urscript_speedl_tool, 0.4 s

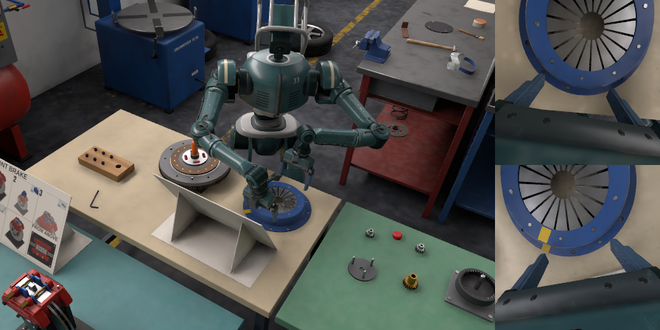R 113 1212 1214, 15 97 20, 80 0 -60, 110. L 243 1212 1389, -14 97 -19, -81 0 58, 110. Base. Camera 1277, 3 63 77, 100 -5 0

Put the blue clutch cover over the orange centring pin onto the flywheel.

speedl(in_tool([-0.007, -0.002, 0.075, 0.00, 0.00, 0.00]), a=5) # right
rq_move(1) # right
speedl(in_tool([-0.028, 0.008, 0.066, 0.00, 0.00, 0.00]), a=5) # left
rq_move(0) # left
set_base([0.000, 0.000, 0.000])
